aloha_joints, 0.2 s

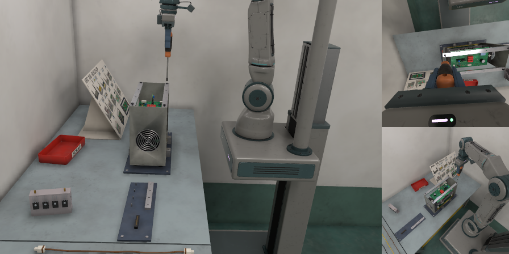R joints 15 1 -13 98 0 82 154, 410 -183 416, 0 0 -100, 3 100 0, 31. Torso joints 505. Base. Camera 388 1250 639, -6 -92 -38, -100 4 6
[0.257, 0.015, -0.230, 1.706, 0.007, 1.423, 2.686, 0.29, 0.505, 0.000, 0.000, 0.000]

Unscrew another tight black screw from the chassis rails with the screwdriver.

[0.256, 0.015, -0.230, 1.706, 0.007, 1.422, 2.773, 0.20, 0.505, 0.000, 0.000, 0.000]
